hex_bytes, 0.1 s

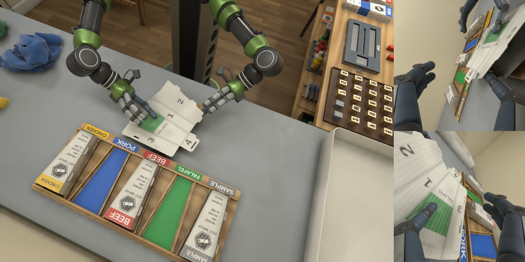R -116 595 341, 70 29 -65, -22 -78 -58, 87, tips 0 -51 146, 12 53 147, -12 53 147. L 66 554 348, -77 13 -62, -11 93 34, 91, tips 0 55 145, 12 -53 147, -12 -53 147. Base. Camera 676, 6 89 44, 100 -7 0

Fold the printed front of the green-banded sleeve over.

80080080080080080041C80080080080080080080080080082F7CD83F8217C071A494800800800800800800800800800800800800
